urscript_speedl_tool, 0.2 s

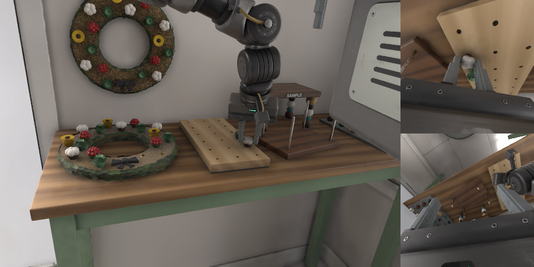R 289 -7 602, 0 100 0, -100 0 -8, 110. L 140 278 687, 6 94 34, -98 0 17, 28. Camera 328, 2 37 93, 100 -5 0

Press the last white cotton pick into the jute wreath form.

speedl(in_tool([0.000, 0.000, 0.000, 0.00, 0.00, 0.00]), a=5) # right
rq_move(0) # right
speedl(in_tool([-0.038, 0.000, -0.101, 0.00, 0.00, 0.00]), a=5) # left
rq_move(213) # left
